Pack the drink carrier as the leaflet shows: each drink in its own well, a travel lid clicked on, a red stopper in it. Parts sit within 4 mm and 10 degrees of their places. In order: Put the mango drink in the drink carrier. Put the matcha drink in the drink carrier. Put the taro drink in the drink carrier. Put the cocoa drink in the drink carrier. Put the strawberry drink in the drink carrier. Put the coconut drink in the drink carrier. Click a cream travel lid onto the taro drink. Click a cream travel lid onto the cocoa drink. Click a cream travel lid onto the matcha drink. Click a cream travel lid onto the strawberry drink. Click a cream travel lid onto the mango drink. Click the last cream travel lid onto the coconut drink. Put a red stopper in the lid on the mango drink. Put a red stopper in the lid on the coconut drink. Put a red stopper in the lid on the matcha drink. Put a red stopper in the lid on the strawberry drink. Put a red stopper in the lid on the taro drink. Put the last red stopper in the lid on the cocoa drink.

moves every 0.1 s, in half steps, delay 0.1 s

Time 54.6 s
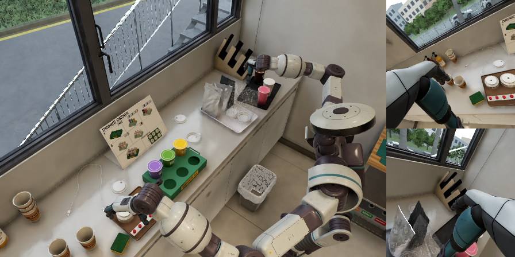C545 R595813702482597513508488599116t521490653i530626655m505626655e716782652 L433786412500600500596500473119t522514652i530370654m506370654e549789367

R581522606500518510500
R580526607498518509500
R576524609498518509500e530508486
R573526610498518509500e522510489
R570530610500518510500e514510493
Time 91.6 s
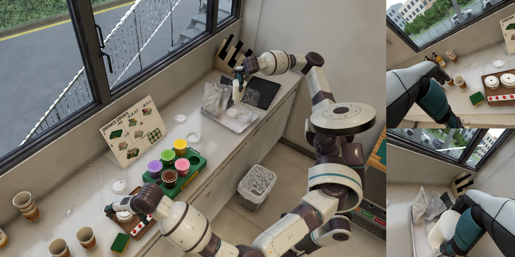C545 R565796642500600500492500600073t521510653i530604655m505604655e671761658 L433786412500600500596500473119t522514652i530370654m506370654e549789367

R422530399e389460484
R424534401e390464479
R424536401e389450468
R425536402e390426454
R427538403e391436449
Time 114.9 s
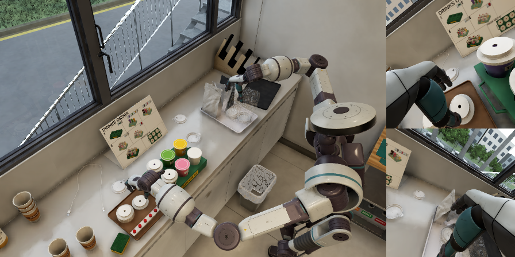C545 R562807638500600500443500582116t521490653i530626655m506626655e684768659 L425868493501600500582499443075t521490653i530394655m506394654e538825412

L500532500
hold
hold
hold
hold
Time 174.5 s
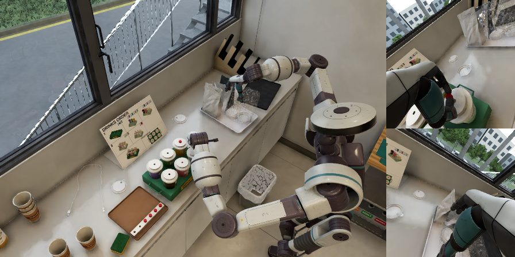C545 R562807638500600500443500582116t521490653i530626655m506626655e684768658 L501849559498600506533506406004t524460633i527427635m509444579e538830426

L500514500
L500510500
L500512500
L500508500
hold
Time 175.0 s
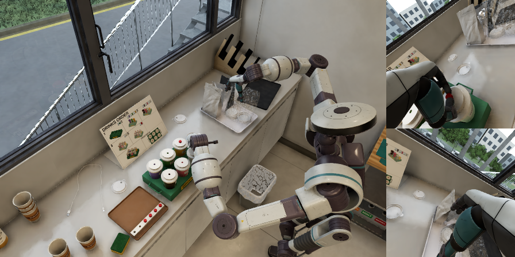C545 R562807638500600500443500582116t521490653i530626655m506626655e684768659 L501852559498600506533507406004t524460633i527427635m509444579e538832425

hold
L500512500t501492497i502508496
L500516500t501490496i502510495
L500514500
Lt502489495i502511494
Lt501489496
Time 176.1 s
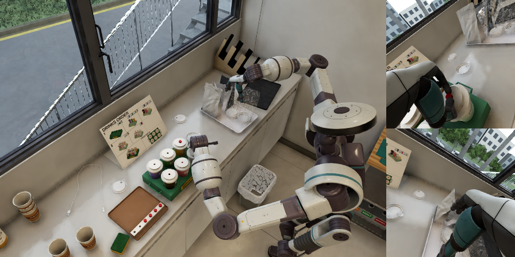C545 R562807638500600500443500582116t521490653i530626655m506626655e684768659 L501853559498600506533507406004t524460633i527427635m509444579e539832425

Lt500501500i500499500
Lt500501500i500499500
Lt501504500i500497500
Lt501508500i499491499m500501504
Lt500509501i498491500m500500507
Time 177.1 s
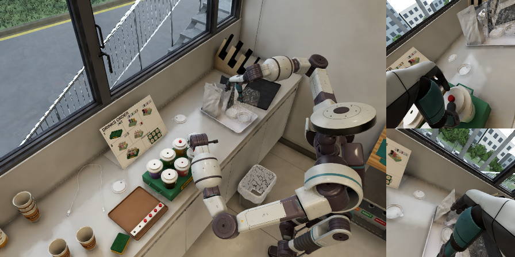C545 R562807638500600500443500582116t521490653i530626655m506626655e684768658 L500847559498600506533507406020t524471634i525416635m509445590e537829425

L470466455498504499500m500500502
L454484433498506499500
L443496419500506500500e504486441
L440506412500506500500e507490438
L439506411500506500500e509492442
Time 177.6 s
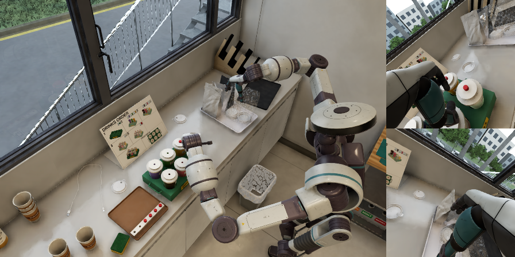C545 R562807638500600500443500582116t521490653i530626655m506626655e684768658 L489840543498600506529506405017t524468634i525416635m509446593e537824413

L439506411500506500500e509492448
L439504411500504500500
L439506411500504500500
L440508412498504499500
L439512411498506499500
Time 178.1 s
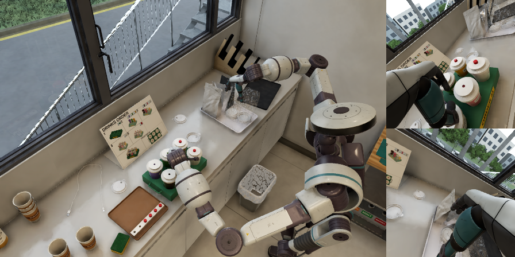C545 R562807638500600500443500582116t521490653i530626655m506626655e684768659 L473842519498600506525507403017t524468634i525416635m509446593e540823401

L439518413500506500500
L441526415500506500500
L442532416500506500500e507494479
L444538417499506502500e505494481
L445544419499506502500
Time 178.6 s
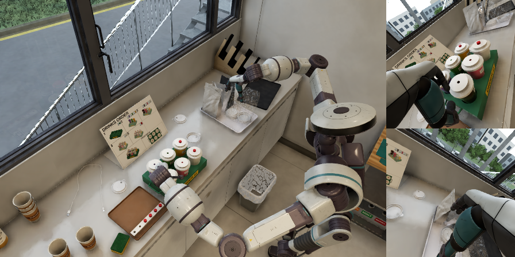C545 R562807638500600500443500582116t521490653i530626655m506626655e684768658 L457848496499600507519507402017t524468634i525416635m509446593e542822395

L447554423
L447558425500504500500
L452562429500506500500
L454568433499506502500
L455570435497506500500
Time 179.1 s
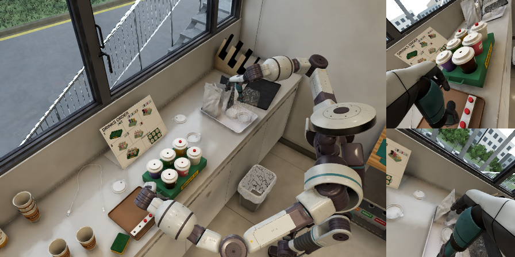C545 R562807638500600500443500582116t521490653i530626655m506626655e684768659 L443863476500600507514507401017t524468634i525416635m509446593e542824396

L457570439497506500500
L467556452
L478540467499502502500
L488520483
hold
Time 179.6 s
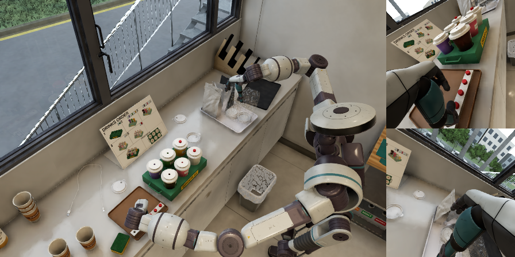C545 R562807638500600500443500582116t521490653i530626655m506626655e684768659 L434878463500600507510507401017t524468634i525416635m509446593e540824403

hold
hold
L500516500
L498530499
L500536500e499504507
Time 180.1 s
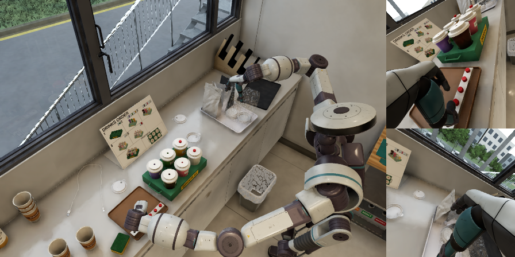C545 R562807638500600500443500582116t521490653i530626655m506626655e684768659 L434880463500600506510506401017t524468634i525416635m509446593e540825404

L499532502
L500528500
L502526501
L500512500
L500504500
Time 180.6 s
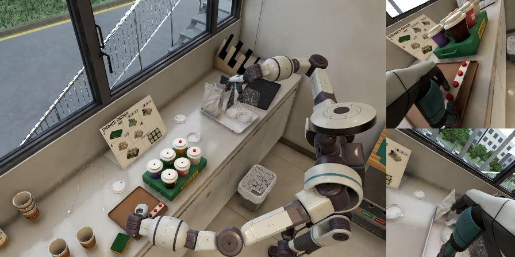C545 R562807638500600500443500582116t521490653i530626655m506626655e684768659 L434888463500600506510506401017t524468633i525416635m509446593e540826405

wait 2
L500504500t500498500i501503500
L500506500t500494500i501507500
Lt500491500i501510500
Lt500490500i500505500
Li501505500
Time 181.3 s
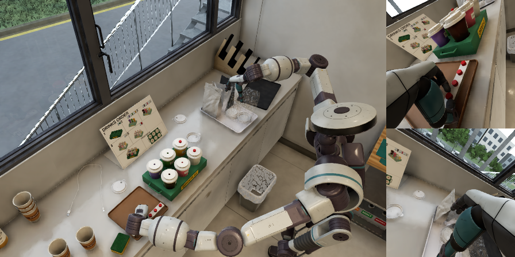C545 R563807638500600500443500582116t521490653i530626655m506626655e684768658 L434888462499600506510506401006t524461633i526424635m509446593e540826405

Lt500505500i500501499
Lt500504499i501504498m500500497
L499504502t501501498i501506497m500501496
L500492500t501498499i501505498m500501496
L500480500t501495500i501506499m500500496
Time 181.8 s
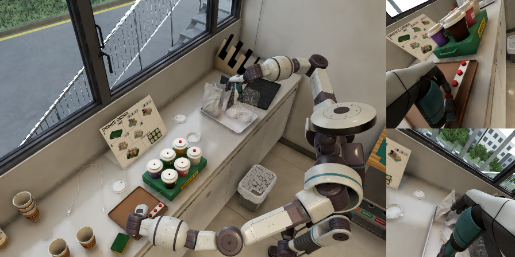C545 R562807638500600500443500582116t521490653i530626655m506626655e684768659 L434888463500600506510506401004t525461631i527428634m509446590e540826405

L500466500t500494499m500500496
L502456504t500494499m500500496
L505434519t500493498i501507497m500500496
L511420537m500500496
L517420561m500500496
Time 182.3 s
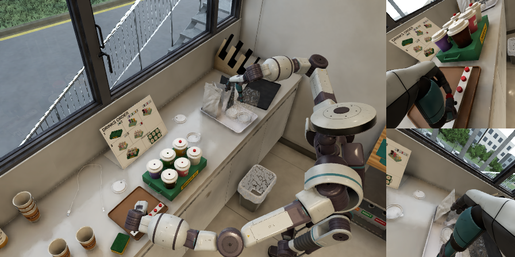C545 R562807638500600500443500582116t521490653i530626655m506626655e684768658 L435875466499600506510506401003t524460632i527428635m509446583e540823402

L522432578e492484504
L524438587m500499498e490484512
L524438590e489486520
L526442591e487488525
L525446589m500499499
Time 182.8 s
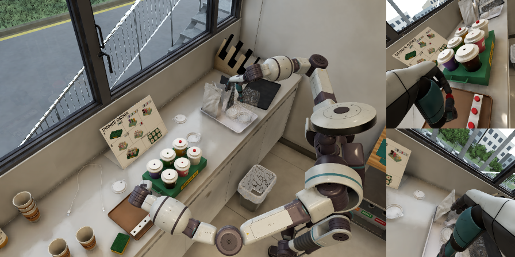C545 R562807638500600500443500582116t521490653i530626655m506626655e684768658 L441857487499600506510506401003t524460633i527428635m509445580e537819406

L524444590
L526450594
L527464593
L526478591
L526490597e489494548
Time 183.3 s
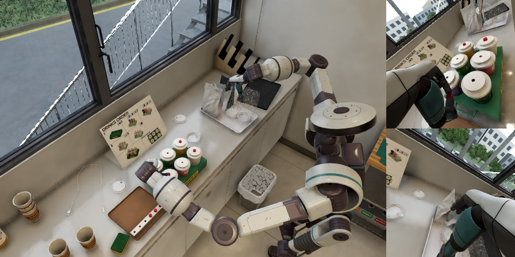C545 R562807638500600500443500582116t521490653i530626655m506626655e684768659 L448845511499600506510506401004t524460633i527428635m509444579e534817417

L527494603
L530494605
L530496605
L530496605
L528498601e495492563
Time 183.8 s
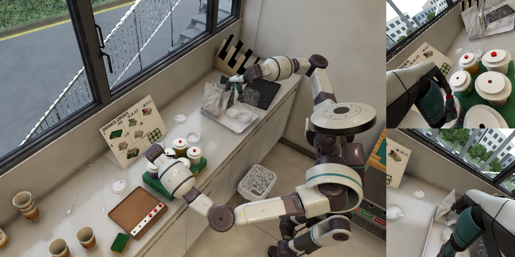C545 R562807638500600500443500582116t521490653i530626655m506626655e684768658 L456843539500600506510506401004t524460633i527428635m509444579e532816433

L523498582
L515496557
L508498528
hold
hold
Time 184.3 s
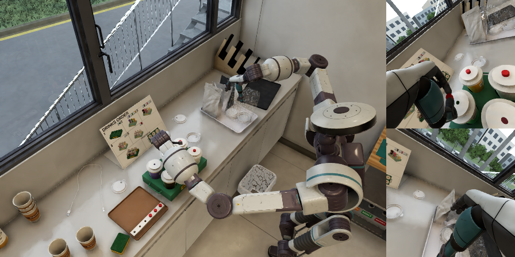C545 R562807638500600500443500582116t521490653i530626655m506626655e684768659 L460843555499600506510506401004t524460633i527428635m509444579e531815442

L500502500
hold
hold
L502514501
L502528501
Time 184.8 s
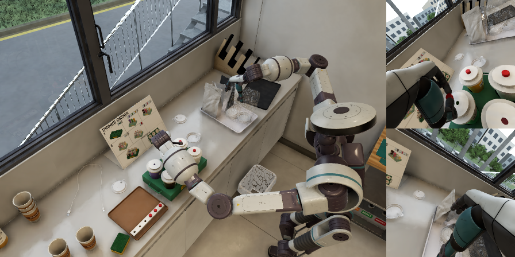C545 R562807638500600500443500582116t521490653i530626655m506626655e684768659 L460843555499600506510506401004t524460633i527428635m509444579e531815442

L502534501
L499526502
L502520501
L502516501
L500512500
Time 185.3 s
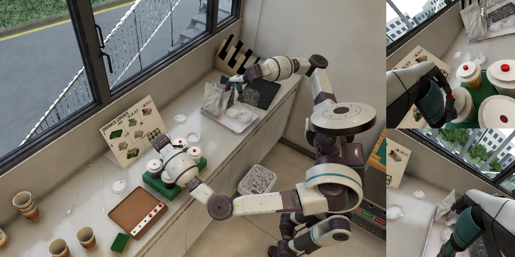C545 R562807638500600500443500582116t521490653i530626655m506626655e684768659 L461850555499600506510506401004t524460633i527428635m509444579e532819442

L500510500
L500508500
hold
hold
hold
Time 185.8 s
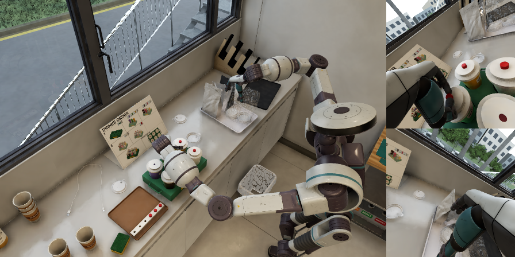C545 R562807638500600500443500582116t521490653i530626655m506626655e684768659 L461852555499600506510506401004t524460632i527428635m509444579e533819442

L500508500t502492497i501509496
L500514500t503489496i502511495
hold
L500506500
hold
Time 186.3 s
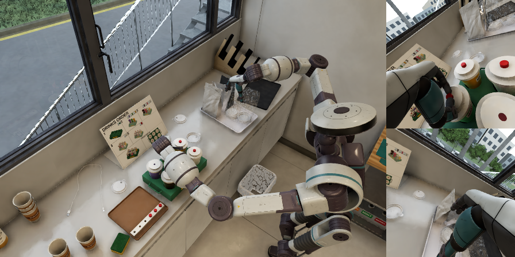C545 R562807638500600500443500582116t521490653i530626655m506626655e684768659 L461853555499600506510506401004t525460633i527428636m509444579e533820442

Lt501489496
Lt501491497i501509496
L500504500t500497499i500503499
L500500500t500501500i501500500
Li500499500
Lt500501500i500499500
Lt500501500i499499500
Lt501503500i500497500
Lt500508502i499490500m500501504
Lt500508501i499488499m500500507
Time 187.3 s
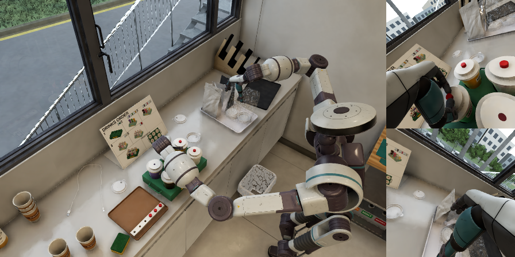C545 R562807638500600500443500582116t521490653i530626655m506626655e684768659 L461853555499600506510506401009t525464633i527425636m509444579e533820442

L500490500t499507501i499493500m500500507
L498478499t499504500i499498500m500500507
L498454493t499501500m500501506
L497438482t500498500m500501505
L492446460t500496500m500500503e489470470
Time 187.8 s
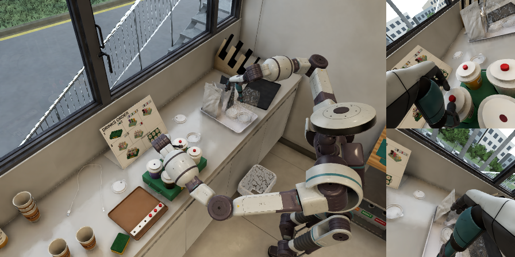C545 R562807638500600500443500582116t521490653i530626655m506626655e684768659 L460846554499600506510506401020t524471634i525416635m509446590e532816441

L485468436m500500502
L477490411
L473504397
L472508389
L474508390
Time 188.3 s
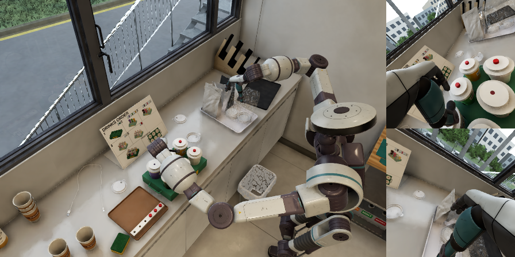C545 R562807638500600500443500582116t521490653i530626655m506626655e684768658 L455841533499600507510507401016t524468634i525416635m509446593e532816424

L476512392e511502434
L476518392e511500436
L476530394e514506442
L476546400
L477558406
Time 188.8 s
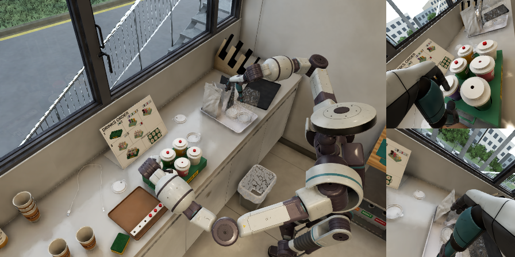C545 R562807638500600500443500582116t521490653i530626655m506626655e684768659 L449846505499600507510507401016t524468634i525416635m509446593e536818408

L477564411
L481572417
L481576419
L482584425
L484582432e513516485
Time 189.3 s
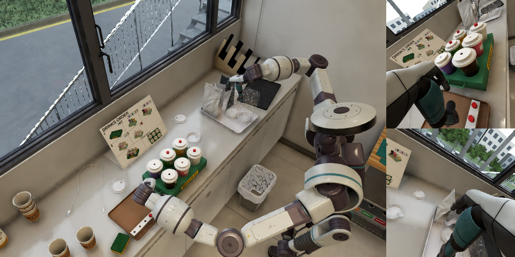C545 R562807638500600500443500582116t521490653i530626655m506626655e684768658 L443865482500600507510507401016t524468634i525416635m509446593e541825401

L486568444
L492548460
L498526480
hold
L499498502
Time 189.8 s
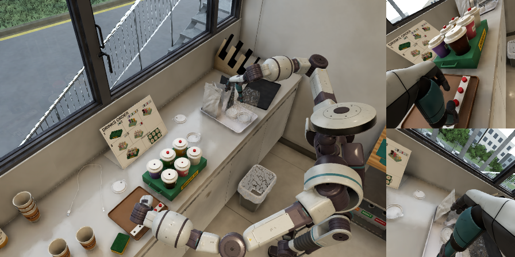C545 R562807638500600500443500582116t521490653i530626655m506626655e684768658 L440878471500600507510507401016t524468634i525416635m509446593e543827399

hold
L500504500
L500514500
L500528500
L499534502
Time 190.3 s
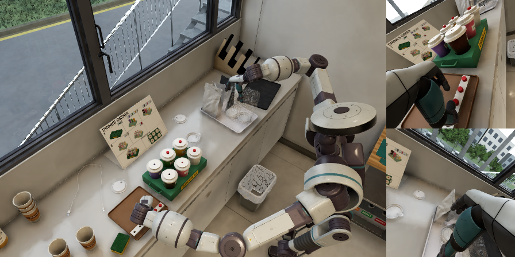C545 R562807638500600500443500582116t521490653i530626655m506626655e684768658 L440880471500600506510506401016t524468634i525416635m509446593e543828400

L500534500
L500530500
L502526501
L500514500
hold
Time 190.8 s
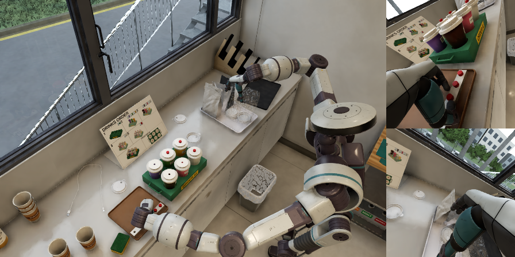C545 R562807638500600500443500582116t521490653i530626655m506626655e684768658 L440888471500600506510506401016t524467633i525416635m509446593e543830402

hold
hold
Li500502500
L500506500t500497500i501505500
Lt500494501i501508500
Lt500491501i501505500
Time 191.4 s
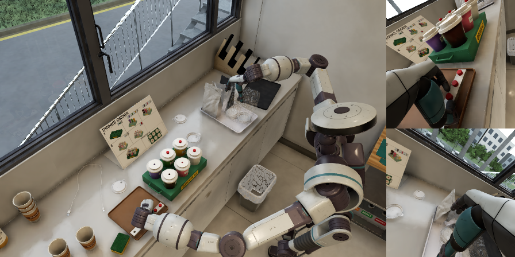C545 R563807638500600500443500582116t521490653i530626655m506626655e684768658 L440888471499600506510506401011t524465633i526421635m509446593e543830402

Lt500491501i501505500
Lt500502500i500501499
Lt500504499i500503498m500500499
L499504502t500502499i500505498m500501496
L500494500t501499499i501506498
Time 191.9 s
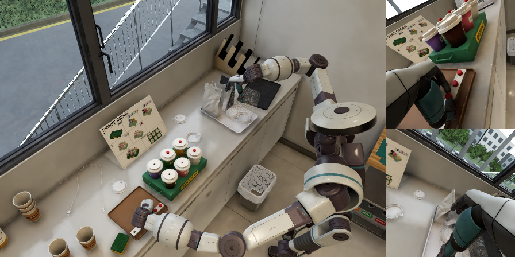C545 R562807638500600500443500582116t521490653i530626655m506626655e684768659 L440888471500600506510506401005t524461631i527426634m509446591e543830402

L500482500m500500496
L500468500t501494499i501506499m500500496
L500458503t500496500i500503500m500500496
L507438511t500498500i500501500m500500496e494478482
L513420521i500502499m500500496e495474478
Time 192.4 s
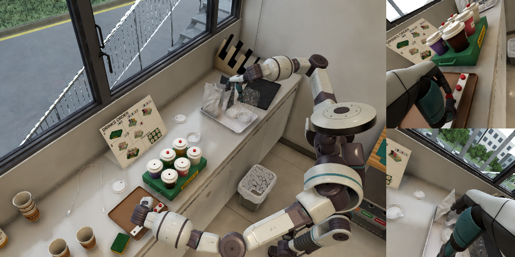C545 R562807638500600500443500582116t521490653i530626655m506626655e684768658 L441879472499600506510506401003t524461633i527428635m509446585e543827399

L523412538m500499497e497476482
L532416552e496480489
L540424562t500497499m500499499
L542430566i500503499m500499499
L542436571t500496498m500499498
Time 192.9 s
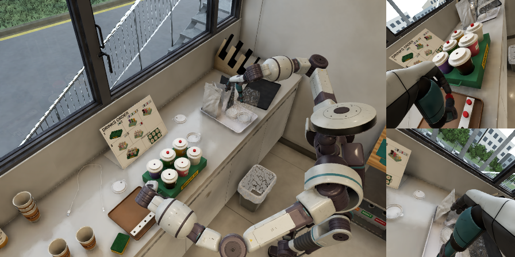C545 R562807638500600500443500582116t521490653i530626655m506626655e684768659 L450857486499600506510506401004t524461633i527428635m509445581e542822396

L547446575i501504498
L552458582t501495498i501505498m500500498
L554466586i501504498
L555474587i501505498e491498524
L555480587t501494498
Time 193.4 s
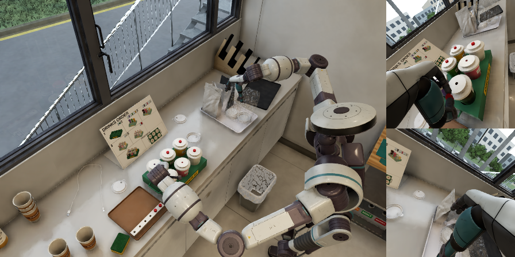C545 R562807638500600500443500582116t521490653i530626655m506626655e684768658 L463846507499600506510506401004t524461632i527428635m509445579e540822401

L555486587
L555492590t501493497i501507497
L555494590
L554496586
L544498570e493502533
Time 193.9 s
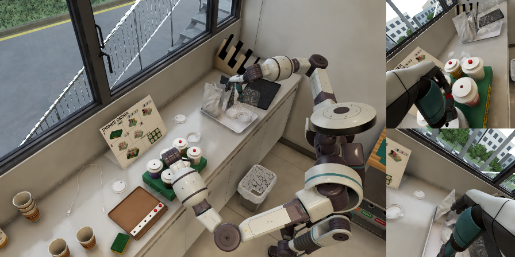C545 R562807638500600500443500582116t521490653i530626655m506626655e684768658 L478843531499600506510506401004t525460633i527428635m509445579e537824411

L530498548
L515498523
hold
hold
hold
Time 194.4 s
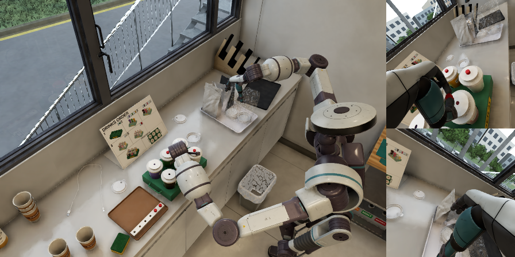C545 R562807638500600500443500582116t521490653i530626655m506626655e684768658 L483843537499600506510506401004t525460633i527428635m509445579e537824414

hold
hold
L502514501
L500530503
L500536503
L500528500
